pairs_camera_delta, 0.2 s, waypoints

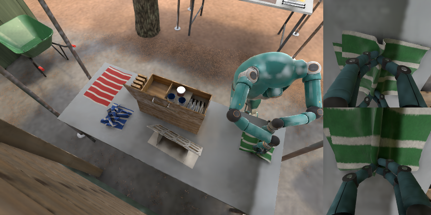R 747 338 1316, 3 50 87, 90 35 -24, 0, tips 0 -9 145, 12 9 147, -12 3 146. L 811 226 1376, 1 49 87, 91 36 -22, 0, tips 0 8 145, 12 -5 147, -12 -4 147. Base. Camera 1382, -3 -49 -87

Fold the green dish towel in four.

R: position x=-3 y=-12 z=-20 rotation rx=+0.0 ry=+0.1 rz=+0.1 thumb thumb_x=+0 thumb_y=+16 thumb_z=-8 index index_x=+0 index_y=-13 index_z=-6 middle middle_x=+0 middle_y=-10 middle_z=-5 | L: position x=-4 y=-13 z=-19 rotation rx=+0.1 ry=+0.1 rz=+0.0 grip=+1 thumb thumb_x=+0 thumb_y=-17 thumb_z=-8 index index_x=+0 index_y=+13 index_z=-6 middle middle_x=+0 middle_y=+13 middle_z=-6 | base forward=+0 left=+0 turn_left=+0.0
